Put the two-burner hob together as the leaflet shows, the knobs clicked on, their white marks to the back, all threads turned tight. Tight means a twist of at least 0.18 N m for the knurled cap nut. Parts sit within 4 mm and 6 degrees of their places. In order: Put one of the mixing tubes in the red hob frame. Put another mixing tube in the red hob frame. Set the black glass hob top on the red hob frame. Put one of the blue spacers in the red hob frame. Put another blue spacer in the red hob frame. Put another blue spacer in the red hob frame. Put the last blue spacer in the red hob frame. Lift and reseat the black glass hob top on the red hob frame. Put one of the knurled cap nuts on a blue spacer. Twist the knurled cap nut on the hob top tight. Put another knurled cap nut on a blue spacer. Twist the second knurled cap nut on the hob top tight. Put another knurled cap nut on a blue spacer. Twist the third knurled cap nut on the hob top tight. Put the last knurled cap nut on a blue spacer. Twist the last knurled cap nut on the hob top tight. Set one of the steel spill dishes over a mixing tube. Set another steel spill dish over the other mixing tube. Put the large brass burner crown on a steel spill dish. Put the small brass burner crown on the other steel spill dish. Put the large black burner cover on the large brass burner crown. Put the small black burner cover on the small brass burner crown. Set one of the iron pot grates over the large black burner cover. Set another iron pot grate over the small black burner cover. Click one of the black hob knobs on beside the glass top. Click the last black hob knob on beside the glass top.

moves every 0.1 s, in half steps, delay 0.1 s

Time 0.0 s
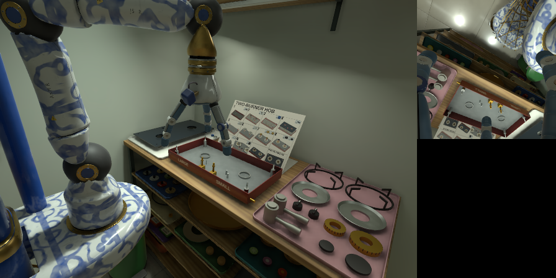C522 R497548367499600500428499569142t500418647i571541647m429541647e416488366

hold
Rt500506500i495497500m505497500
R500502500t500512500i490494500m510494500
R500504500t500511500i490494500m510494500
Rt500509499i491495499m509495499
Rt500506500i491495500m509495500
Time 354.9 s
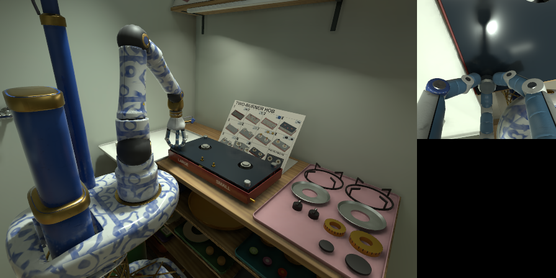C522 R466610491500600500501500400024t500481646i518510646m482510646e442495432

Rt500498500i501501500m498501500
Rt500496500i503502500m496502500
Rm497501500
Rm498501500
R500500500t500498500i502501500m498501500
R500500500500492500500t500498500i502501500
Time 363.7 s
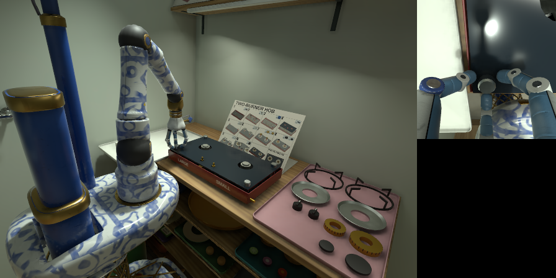C522 R466610491500600500554500416035t500475647i523513647m478513647e444495431

R501500498500392500500
R500500500498392499500
R500500500498392499500
R500500500500392500500
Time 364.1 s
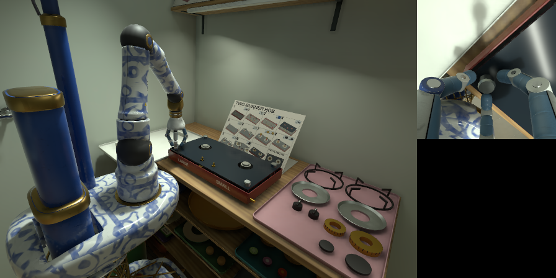C522 R466610491500600500596500473035t500475647i523513647m478513647e445495431

R503500500500392500500
R502498501498392499500
R500498500498392499500
R500500500498392499500
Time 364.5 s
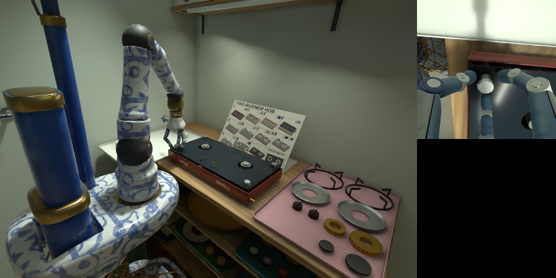C522 R466610491500600500584500554035t500475647i523513647m478513647e447495430

R500500500498392499500
R500500500497392500500
R500500500499392502500
R500500500500392500500
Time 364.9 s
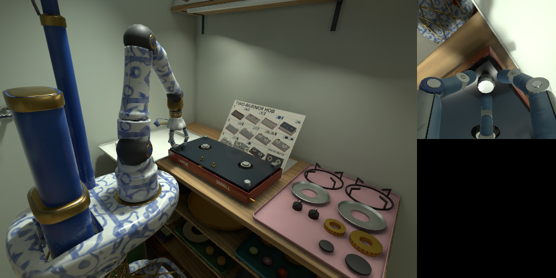C522 R466610491500600500517500599035t500475647i523513647m478513647e448495430

R500498500498392499500
R500498500498392499500
R500500500498392499500
R501500498498392499500
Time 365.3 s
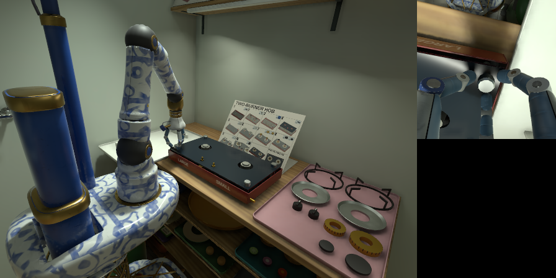C522 R466610491500600500438500579035t500475647i523513647m478513647e449495430

R500500500498392499500e497500500
R500500500500394500500
R500500500500392500500
R501500498498392499500
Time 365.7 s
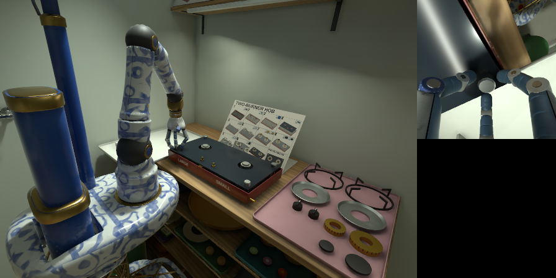C522 R466610491500600500400500496035t500475647i523513647m478513647e450495430

R500500500498392499500
R500498500498392499500t500503500i497499500m503498500
R500498500498392499500t500509500i492496500m508496500
R500500500500400500500t500512500i489494500m511494500
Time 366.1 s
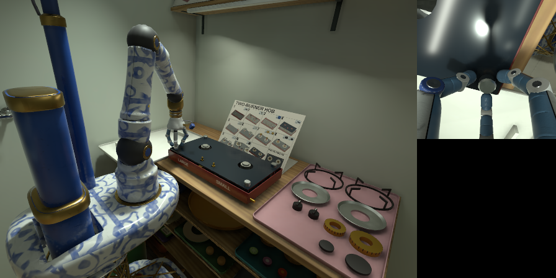C522 R466610491500600500428500430032t500476647i521512647m479512647e451495429

R500500500500440500500t500503499i497498499m502499499
R500500500500480500500t500504498i493495496m507496496
Rt500508495i488492492m514493492
Rt500512494i484490491m517491491
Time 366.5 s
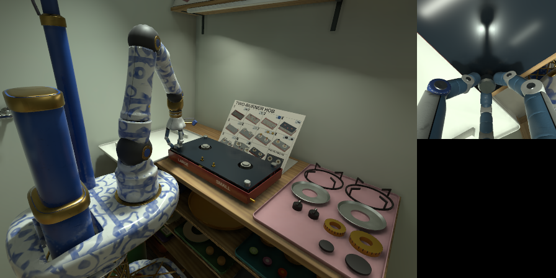C522 R466610491500600500459500409020t500483646i515510646m484509646e451495429

Ri485490491
hold
R500498500500508500500
R500498500500546500500
R502498501500588500500
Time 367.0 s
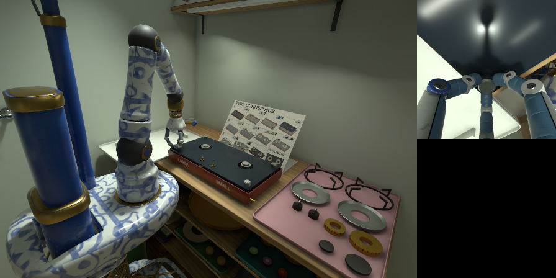C522 R466610491500600500452500412019t500483646i516509646m485509646e451495430

R502498501502606501500
R500498500503608500500
R500498500501608498500
R500498500502608501500
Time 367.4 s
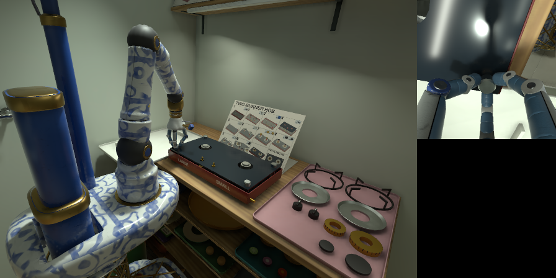C522 R466610491500600500404500473019t500483646i516509646m485510646e450495430

R500498500502606501500m513490492
R500496500502608501500
R500498500502608501500
R500498500500608500500
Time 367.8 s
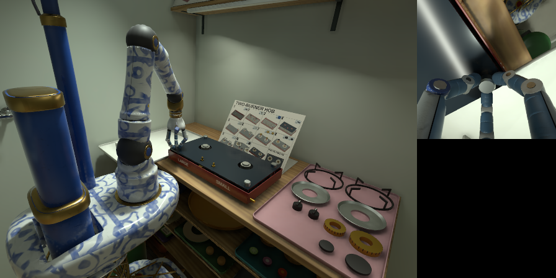C522 R466610491500600500415500553019t500483646i516508646m485509646e449495430

R500496500500608500500
R500496500502608501500
R500498500502608501500
R500498500502610501500
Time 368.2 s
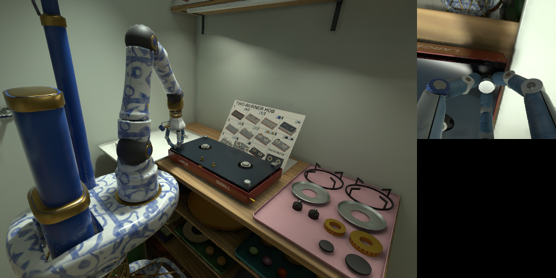C522 R466610491500600500482500598020t500482646i516508646m485509646e448495430

R500496500502608501500e487500501
R500496500502608501500i485493492
R499498502500608500500
R500496500500608500500
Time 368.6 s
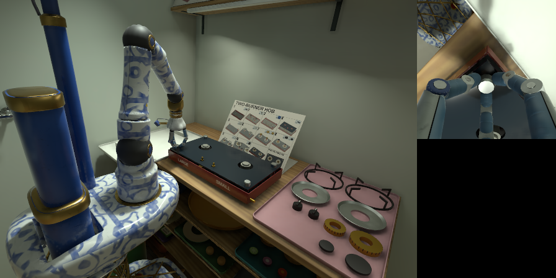C522 R466610491500600500562500579019t500482646i516509646m485509646e446495431

R500496500502608501500
R500496500503608500500
R499496502501608498500
R499496502502606501500
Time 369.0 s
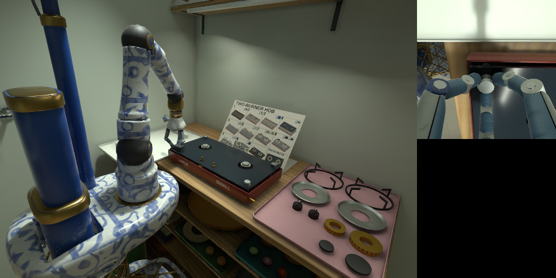C522 R466610491500600500600500507019t500482646i515509646m484509646e445495431

R500496500502608501500
R500496500500608500500
R500496500500608500500
R500496500502608501500i487491493
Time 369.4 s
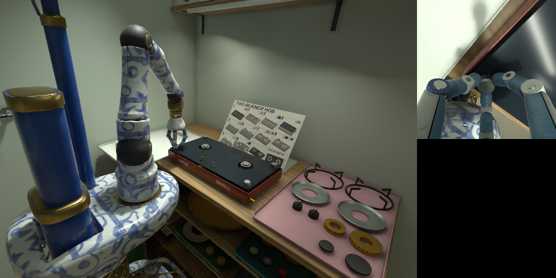C522 R466610491500600499572500431019t500483646i515509646m484509646e444495432

R500496500502608501500
R500496500500600500500t500509496i490493494m511493494
R500496500500562500500t500503499i496498498m504497498
Rt500499500i500501500m499500500
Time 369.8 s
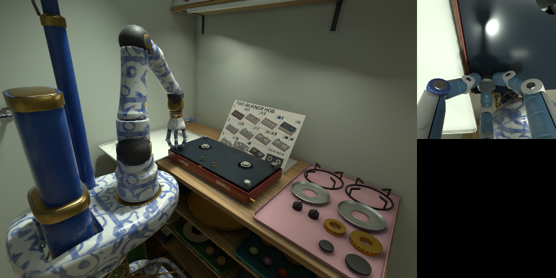C522 R466610491500600500505500400020t500483646i516509646m484509646e443495432

Rt500499500i500501500m498500500
Rt500498500i501501500m498500500
Rt500498499i501501499m498501499
Rt500495500i504502500m496502500
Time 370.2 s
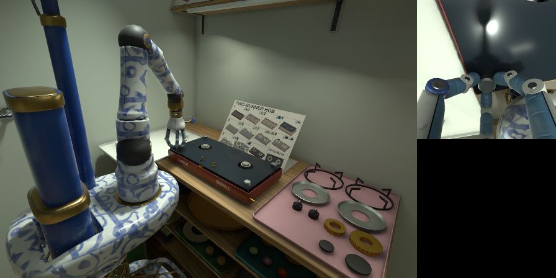C522 R466610491500600500501500400025t500480646i518510646m482510646e443495432

Ri504502500
Rm497502500
Rt500498500i502501500m498501500
R500500500500494500500
